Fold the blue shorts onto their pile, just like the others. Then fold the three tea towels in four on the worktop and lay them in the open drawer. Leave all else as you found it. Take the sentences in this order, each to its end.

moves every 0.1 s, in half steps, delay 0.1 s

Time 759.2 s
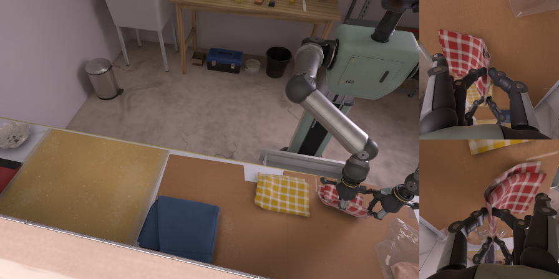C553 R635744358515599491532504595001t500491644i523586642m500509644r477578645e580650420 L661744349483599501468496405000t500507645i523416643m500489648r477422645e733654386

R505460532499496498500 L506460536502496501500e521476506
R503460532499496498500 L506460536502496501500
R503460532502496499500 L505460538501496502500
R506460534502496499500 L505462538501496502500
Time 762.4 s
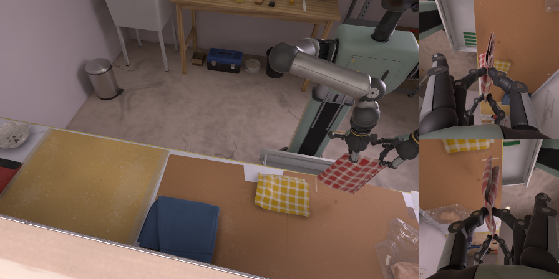C553 R638706387523597498521497598001t500491644i523586642m500509644r477578645e564631436 L665706381479597508478503402000t500507645i523416643m500489648r477422645e752630397

hold
hold
hold
hold
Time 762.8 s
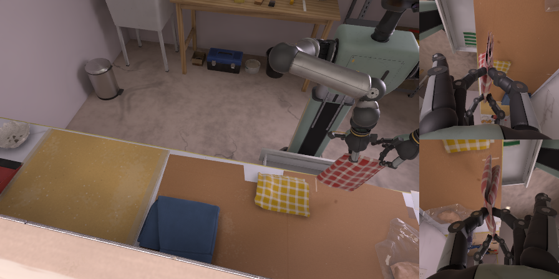C553 R638706387523597498521497598001t500491644i523586642m500509644r477578645e564631436 L665706381479597508478503402000t500507645i523416643m500489648r477422645e752630397

hold
hold
hold
hold
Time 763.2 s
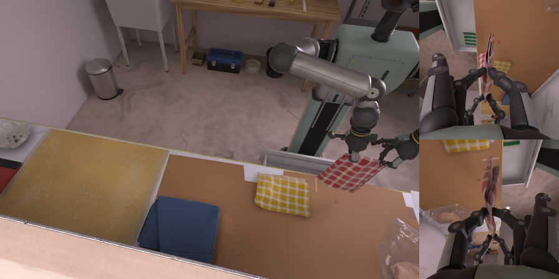C553 R638706387523597498521497598001t500491644i523586642m500509644r477578645e564631436 L665706381479597508478503402000t500507645i523416643m500489648r477422645e752630397

hold
hold
hold
hold
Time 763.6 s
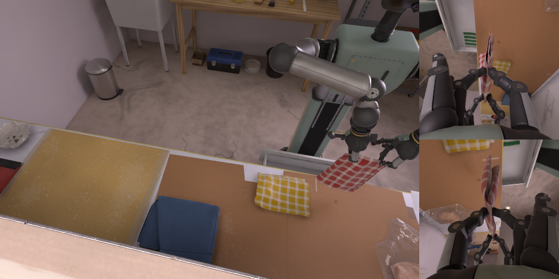C553 R638706387523597498521497598001t500491644i523586642m500509644r477578645e564631436 L665706381479597508478503402000t500507645i523416643m500489648r477422645e752630397

hold
hold
hold
B496501500
B486503500
